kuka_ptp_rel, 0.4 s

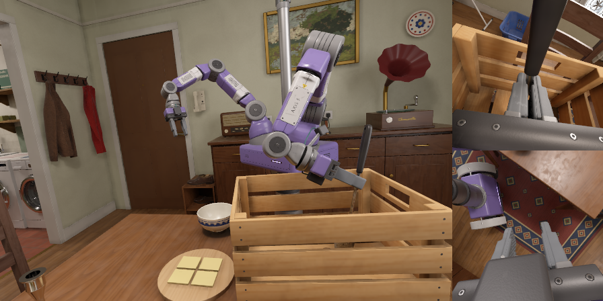R joints 36 21 31 99 -10 64 -92, 440 -234 333, 0 37 -93, 100 0 0, 40. L joints 36 40 10 108 -75 90 -5, 262 494 209, -64 61 -47, 62 77 15, 8. Torso joints 264. Camera 826 800 418, -51 -84 -17, -84 53 -9

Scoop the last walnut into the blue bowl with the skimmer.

R: PTP_REL {A1 -0.06, A2 0.00, A3 0.01, A4 0.03, A5 -0.02, A6 -0.03, A7 0.08}
L: PTP_REL {A1 -1.34, A2 1.61, A3 0.31, A4 -1.83, A5 0.95, A6 1.06, A7 0.19}
L: GRIP(0.0)
